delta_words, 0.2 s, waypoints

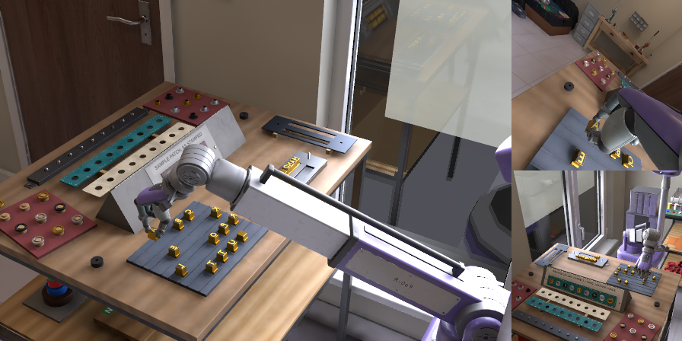R -215 948 1191, 0 100 -1, -86 0 51, 0, tips 15 36 122, 16 64 122, 7 32 75, -8 28 68, -16 30 58. Base. Camera 1021, 1 55 83, 100 -1 0

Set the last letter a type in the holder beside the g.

R right 38 up 8 away 32 tipright 1t501513496i502487497m500499497r500500497l500501500 B500500500
